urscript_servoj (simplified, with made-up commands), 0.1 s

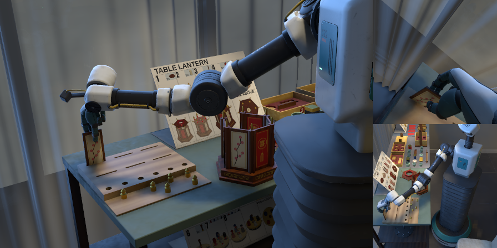R joints 49 14 43 -21 -70 55, 627 -457 120, 0 0 -100, 49 -87 0, 21, tips 15 29 124, 24 64 125, 7 64 126, -10 40 66, -21 39 60. Torso joints 442. Base. Camera 356 778 611, -2 -93 -36, -100 4 -5
servoj([0.8608, 0.2409, 0.7569, -0.3633, -1.2277, 0.9562])
rq_move(200)
set_thumb([0.015, 0.029, 0.124])
set_index([0.024, 0.064, 0.125])
set_middle([0.007, 0.064, 0.126])
set_ring([-0.010, 0.040, 0.066])
set_little([-0.021, 0.039, 0.060])
set_torso([0.442])
set_base([0.000, 0.000, 0.0000])

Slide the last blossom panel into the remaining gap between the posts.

rq_move(224)
set_thumb([0.015, 0.034, 0.124])
set_index([0.024, 0.060, 0.125])
set_middle([0.006, 0.058, 0.125])
set_ring([-0.010, 0.040, 0.065])
set_base([0.000, 0.000, 0.0003])
